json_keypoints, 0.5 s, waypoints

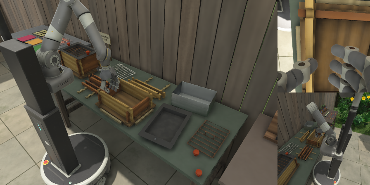R 289 -282 182, 4 -1 -100, 99 -11 4, 21, tips 0 -24 176, 30 21 178, 0 21 178, -30 21 178. Base. Camera -534 -1165 1016, 64 49 -59, 58 -81 -4
{"arm": {"points": [284.4, -281.7, 302.1, 268.7, -280.1, 181.3, 309.8, -284.8, 183.0], "thumb": [0.0, -23.5, 175.9], "index": [30.3, 21.2, 178.0], "middle": [0.0, 21.2, 178.3], "ring": [-30.3, 21.0, 178.4]}, "base": [0.0, 0.0, 0.000]}

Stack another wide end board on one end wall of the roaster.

{"arm": {"points": [388.2, -122.8, 279.3, 370.2, -120.4, 158.9, 411.5, -125.2, 159.8], "thumb": [0.0, -22.8, 175.8], "index": [30.3, 21.4, 178.0], "middle": [0.0, 21.3, 178.2], "ring": [-30.3, 21.1, 178.4]}}
